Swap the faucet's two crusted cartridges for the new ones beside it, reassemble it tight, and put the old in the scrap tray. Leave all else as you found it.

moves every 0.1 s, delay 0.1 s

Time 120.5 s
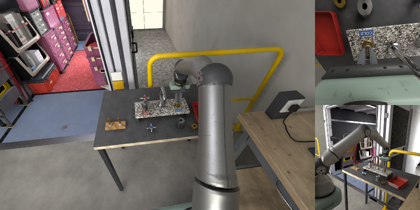C544 R535656423500600500401500488011e543561340 E492544

R500481500
R504472499
R511471498
R524479497
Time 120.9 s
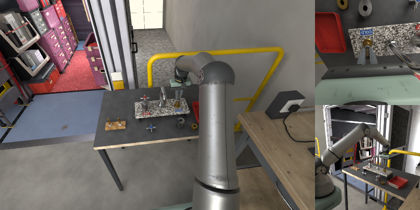C544 R535650423500600500401500488010e544558338 E492544

R539494494
R550509493
R554518492
R553523492
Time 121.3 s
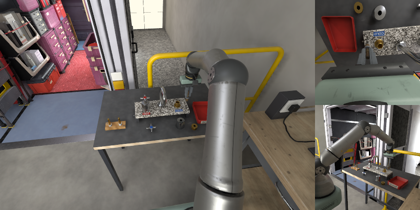C544 R551645420500600500401500488010e551555335 E492544

R550523493e528510500
R542521494
R530515495
R517508497
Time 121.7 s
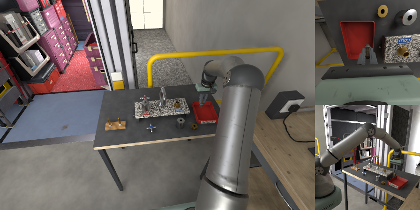C544 R573655417500600500401500488010e562559335 E492544

hold
R501500500
hold
R500500500
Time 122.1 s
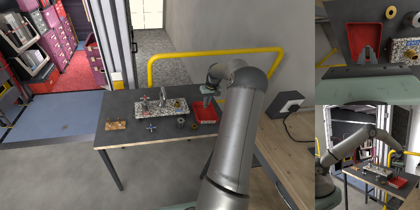C544 R577657416500600500401500488010e564560335 E492544

R500506500
R500516500
R500524500
R500527500
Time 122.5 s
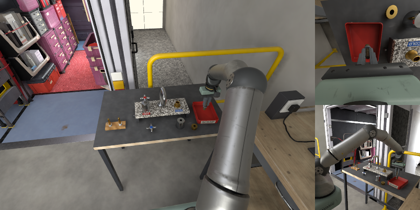C544 R577661416500600500401500488010e565562336 E492544

R500523500
R500516500
R500509501
hold
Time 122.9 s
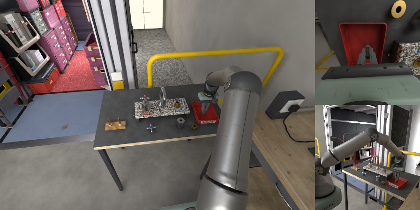C544 R577671416500600500401500488010e565566339 E492544

hold
hold
R500500499500499500528
hold
R500500500
